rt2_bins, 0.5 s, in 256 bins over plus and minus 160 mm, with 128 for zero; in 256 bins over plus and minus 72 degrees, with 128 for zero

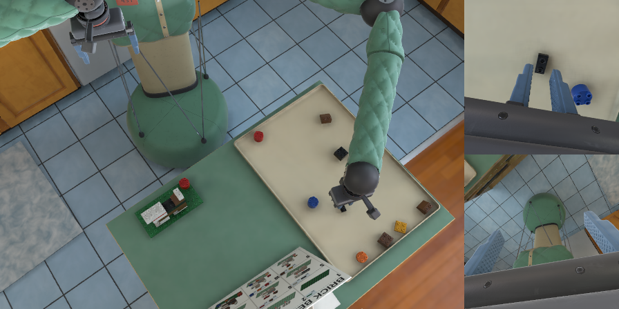R 490 -81 450, 0 0 -100, 0 -100 0, 110. L 875 459 48, 0 0 -100, 8 -100 0, 24. Camera 1204 79 1335, -40 7 -91, 22 97 -3

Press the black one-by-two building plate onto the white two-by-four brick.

0 128 128 128 128 128 128 0 128 128 109 128 128 128 199
